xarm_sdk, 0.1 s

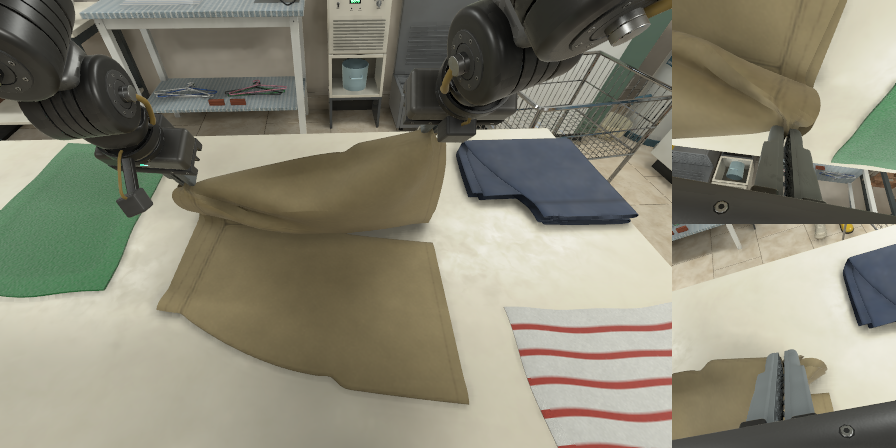R 523 -176 1112, 68 -7 -73, -10 -100 0, 4. L 547 199 1022, 49 -6 -87, 15 99 2, 4. Base. Head -5 48. Camera 129 -6 1352, 67 -6 -74, -9 -100 0
right.set_servo_cartesian([523.0, -176.3, 1111.8, -180.0, -43.3, -5.7])
right.set_gripper_position(28)
left.set_servo_cartesian([546.9, 198.9, 1021.6, 178.6, 29.2, 170.6])
left.set_gripper_position(28)
base.move(0.0, 0.0, 0.0)
head.move(-5.0, 47.9)

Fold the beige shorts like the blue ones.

right.set_servo_cartesian([522.7, -176.7, 1111.8, -180.0, -43.3, -5.7])
right.set_gripper_position(42)
left.set_servo_cartesian([552.9, 198.3, 1027.3, 174.5, 29.7, 163.0])
left.set_gripper_position(45)
head.move(-5.1, 47.9)
